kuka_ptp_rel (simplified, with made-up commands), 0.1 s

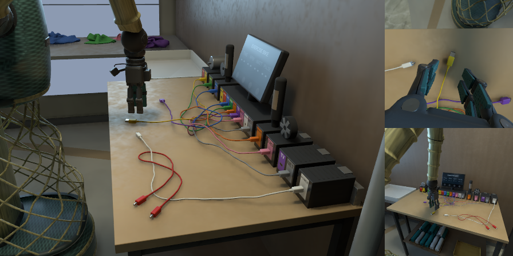R joints 144 20 8 133 -63 -24 -114, 536 -250 68, 0 -1 -100, 20 98 -1, 55. Torso joints 660. Base. Camera 565 -1401 523, 13 89 -43, 99 -13 2

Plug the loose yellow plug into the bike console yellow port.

PTP_REL {A1 -0.06, A2 -0.15, A3 0.10, A4 -0.02, A5 0.04, A6 0.01, A7 0.12}
